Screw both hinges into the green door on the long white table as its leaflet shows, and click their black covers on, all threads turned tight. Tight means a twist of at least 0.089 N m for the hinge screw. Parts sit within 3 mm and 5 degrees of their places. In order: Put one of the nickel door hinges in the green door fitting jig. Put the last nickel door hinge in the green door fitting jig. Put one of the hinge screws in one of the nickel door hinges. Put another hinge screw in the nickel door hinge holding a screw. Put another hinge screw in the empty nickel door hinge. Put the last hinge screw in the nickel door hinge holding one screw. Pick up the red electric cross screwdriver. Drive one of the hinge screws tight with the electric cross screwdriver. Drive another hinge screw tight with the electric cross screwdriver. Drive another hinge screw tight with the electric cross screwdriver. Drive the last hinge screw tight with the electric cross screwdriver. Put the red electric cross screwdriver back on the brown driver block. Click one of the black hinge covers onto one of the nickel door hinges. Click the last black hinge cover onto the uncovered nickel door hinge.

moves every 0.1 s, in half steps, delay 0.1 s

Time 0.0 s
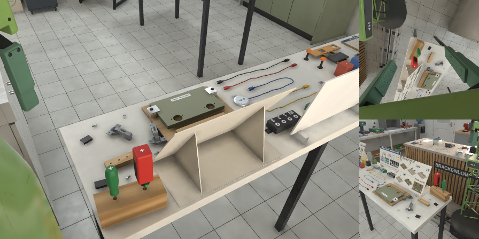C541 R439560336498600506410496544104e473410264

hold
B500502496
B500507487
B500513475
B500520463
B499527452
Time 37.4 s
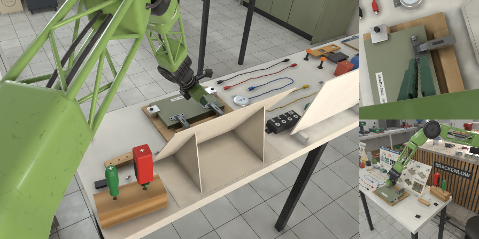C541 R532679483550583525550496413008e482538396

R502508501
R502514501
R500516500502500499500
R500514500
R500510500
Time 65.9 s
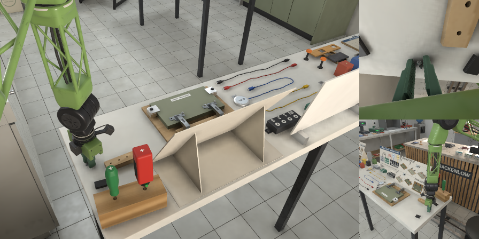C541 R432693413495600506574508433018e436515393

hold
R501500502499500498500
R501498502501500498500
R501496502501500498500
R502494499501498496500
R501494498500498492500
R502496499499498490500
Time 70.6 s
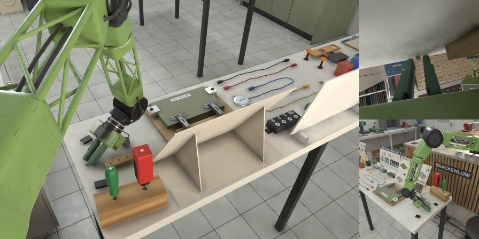C541 R429689410445556438575500434018e459548403

R500502500500500500482
R500502500
hold
hold
hold
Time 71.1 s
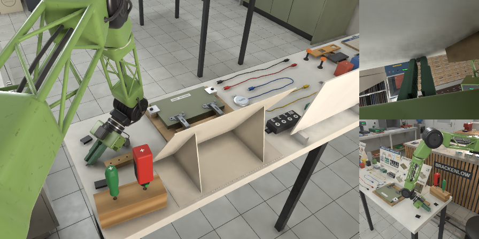C541 R429689410445556438575500434008e459548403

hold
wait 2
R500496500
R502490501501500498500
R521484513500496485500
R541482525499492469500
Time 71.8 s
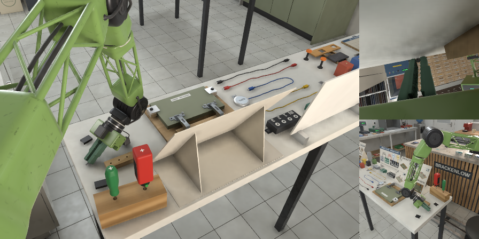C541 R430688410446557438575499434008e459547402

R555482536503490453500
R565484541506488444500
R568486544513486440500
R568488546517486440500
R567488549524488442500
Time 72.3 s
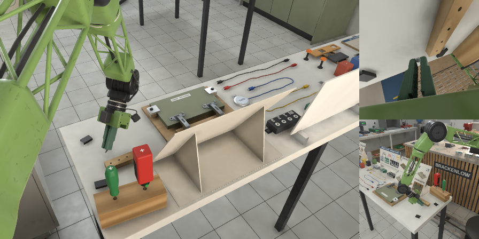C541 R446684421484578439573468440008e453537400

R568488553532490446500
R568486553539490450500
R569484556545488455500
R562486554544488466500
R557490552542488475500
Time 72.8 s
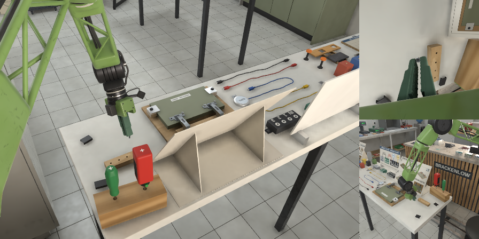C541 R465680436526591469562459433008e446524397

R552492549540490482500
R544492543537490491500
R541492538532490496500
R542494535529490500500
R541498538527492500500
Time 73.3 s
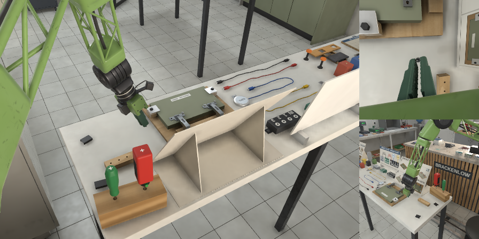C541 R478678448537593503564477427008e450516394

R540498534524492503500
R541498533521490508500
R541498533521490508500
R546500534517492507500
R553502536510494505500
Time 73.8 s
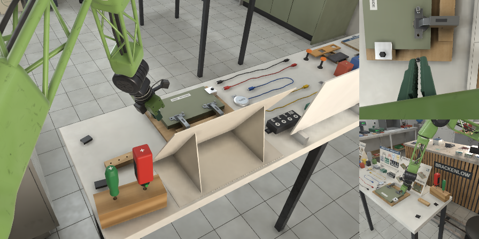C541 R489677457531592525571495430008e461515392

R556506533505498503500
R538510522
R518508511
R506504505
R501500502
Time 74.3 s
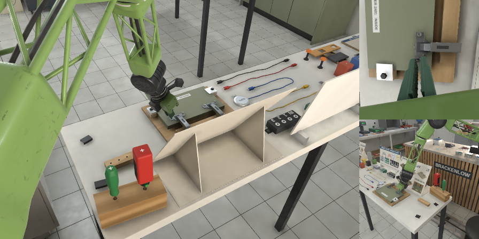C541 R499679464529591529572499431008e471519392

hold
hold
R500508500
R500514500
R501516502
R500512500
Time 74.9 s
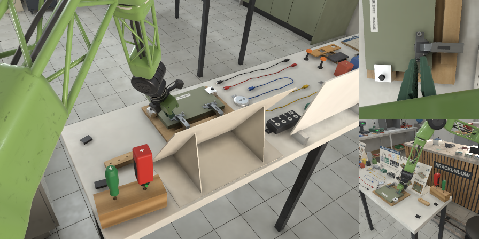C541 R499681464529591529572499431008e471521393

R500510500
R500508500
R500506500
hold
hold
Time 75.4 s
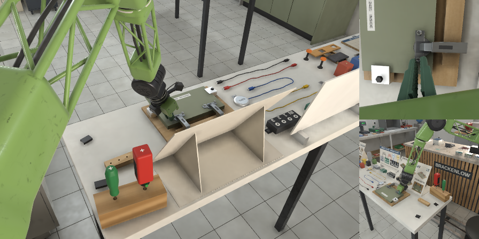C541 R499683464529591529572499431008e471523394

hold
R500502500
R500504500500500500510
R500502500500500500507
R500500500
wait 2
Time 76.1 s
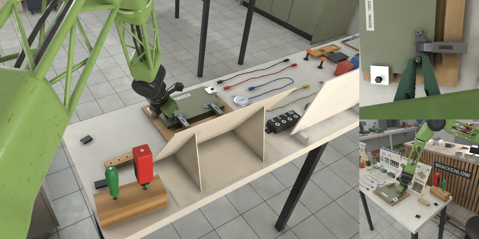C541 R499684464529591529572499431015e471523394

hold
R500496500
R500486500
R499466498500498500500
R499446496498496501500
R496434493494492500500
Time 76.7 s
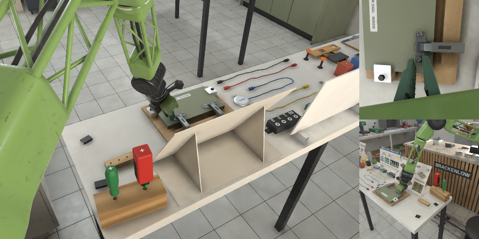C541 R499680464529591529573499431015e471520392

R495434489489488499500
R492436488487486500540
R490432480485482498540
R485426471485480498540
R478424461484476501532
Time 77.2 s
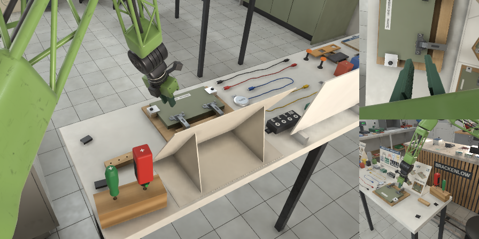C541 R497664461527593524579493439023e469504386

R471426446482472501500
R464434436480472502500
R460446429480470504500
R458460423482470503500
R461466418483470505500
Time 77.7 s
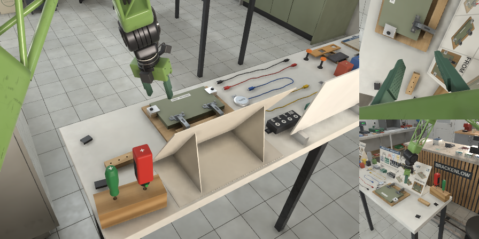C541 R489643445521597514593485465062e465485374

R462470415483468507500
R467472412485468507500
R474474408488468508500
R479476404488468508500
R489478401488468508500
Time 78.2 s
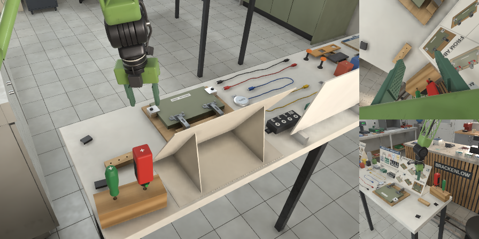C541 R480635424514599507599487493062e462470363

R497482399490468509500
R504484396492468509500
R511488397494470508500
R512492402494474508500
R514494408496476507500
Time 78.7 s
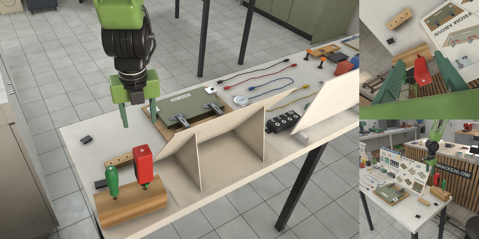C541 R479629397505600502597495524062e467458351

R511498426497482505500
R506504450499490502500
R503508476498496501500
hold
hold
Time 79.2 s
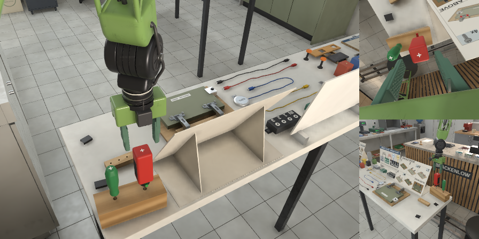C541 R482629377500600500592500540062e473455346

R500500500
hold
R500514500
R499536504
R500556506
R499564502500498500500
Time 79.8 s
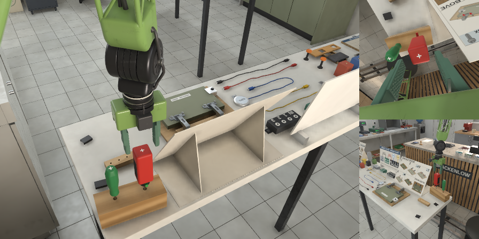C541 R482631377500600500592500540062e474458349

R500562500
R500558500
R500544500
R500528500
R499514498
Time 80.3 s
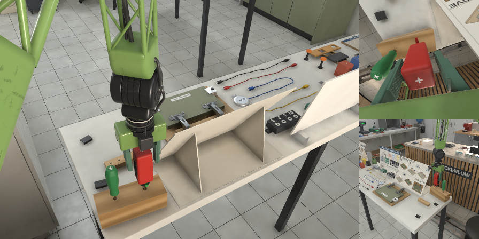C541 R482649378500600500591500540062e477471361

hold
hold
R500498500500500500468
hold
hold
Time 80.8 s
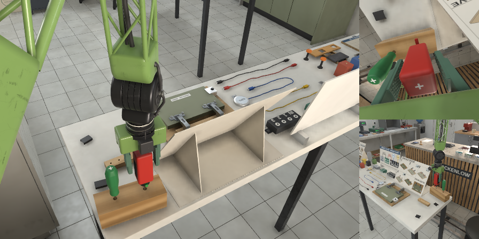C541 R482650378500600500591500540062e477473362

hold
hold
hold
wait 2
R500496500
R500488500
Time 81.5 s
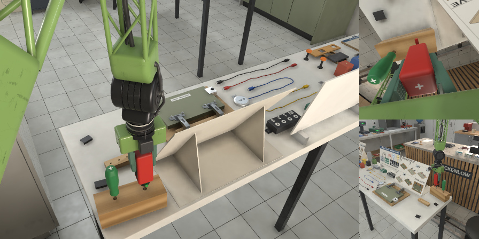C541 R482650378500600500592500540042e477473362

R500478500
R500470500
R500468500
R500464500
R500464500
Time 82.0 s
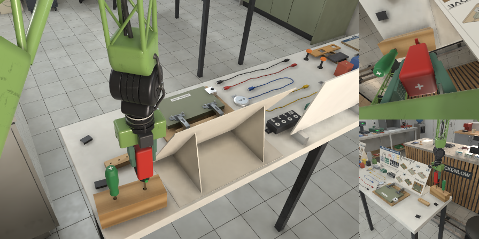C541 R482645378500600500591500540042e476468358

R500464500
R501454502
R501440504
R502430520
R503434543
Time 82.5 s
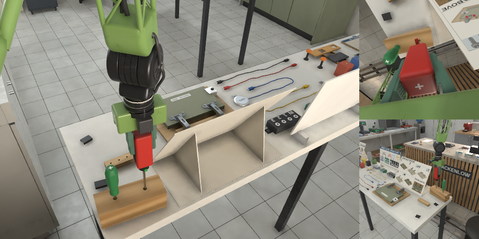C541 R482633378500600500592500540042e473458349

R504454574502500499500
R507474598504502499500
R508486608504502499500
R506488611504502499500
R508490608504504499500
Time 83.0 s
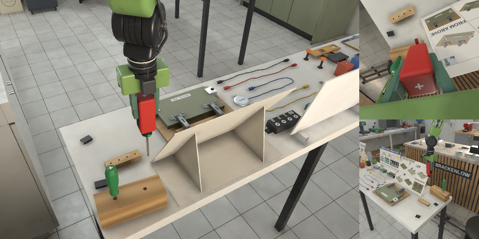C541 R483622396501600501592499539042e469455347

R512496609502506499500
R518504607500506500500
R521512604500508500500
R524520601498508501500
R528528600498508501500
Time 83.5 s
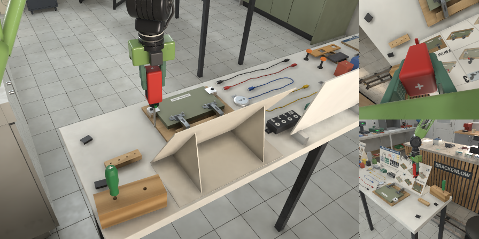C541 R486622429501600501594499534042e470467359

R533538596498508501500
R537544589500508500500
R538544585502506499500
R536542579502504499500
R526536557
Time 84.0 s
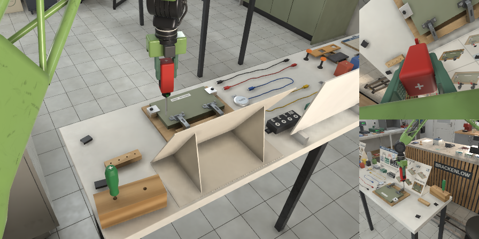C541 R495632455500600499596500528042e475488375

R516524533
R507510515
hold
hold
hold
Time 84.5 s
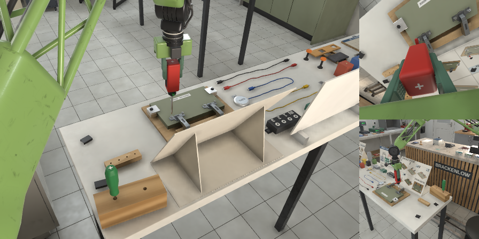C541 R498638464501600500596500527042e477498380

R500504500
R500510500
R500514500
R500512500
R500512500
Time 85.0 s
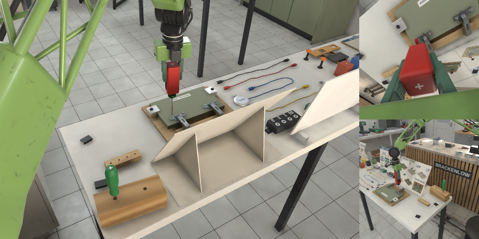C541 R498641464500600500596500527042e477499381

R500512500
hold
R500512500
hold
hold
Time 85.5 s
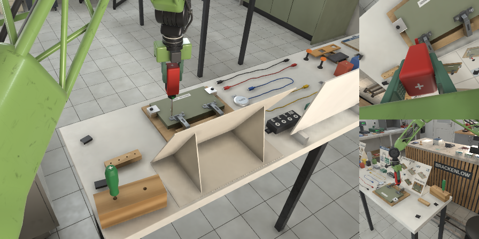C541 R498641464500600500596500527042e477500382

hold
R499512498
hold
R500512500
R500512500
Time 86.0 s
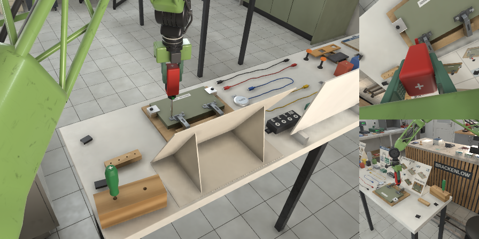C541 R498642464500600500596499527042e477500382

hold
R499512498
hold
hold
R502512499
